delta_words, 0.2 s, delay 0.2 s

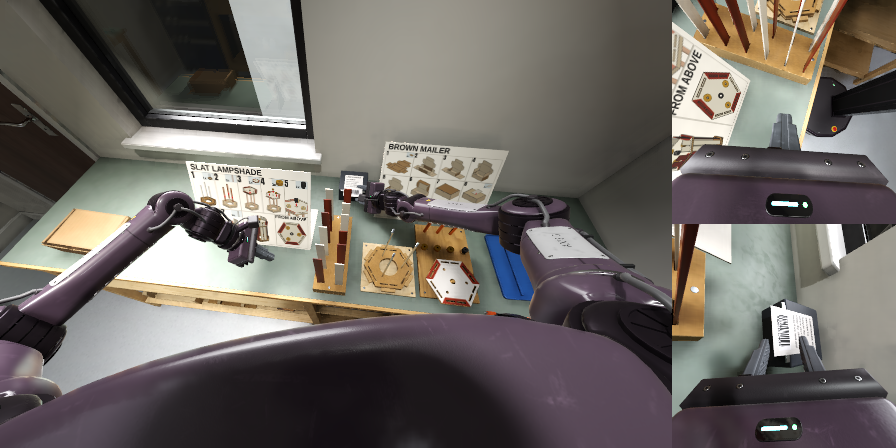R 95 696 573, -45 58 68, 8 -73 68, 42. L -200 627 271, 50 86 -1, 10 -7 -99, 0. Base. Head -8 58. Camera 787, 0 85 53, 100 0 0

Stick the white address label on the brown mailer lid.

R near 1 tipaway 0 close 42 L near 1
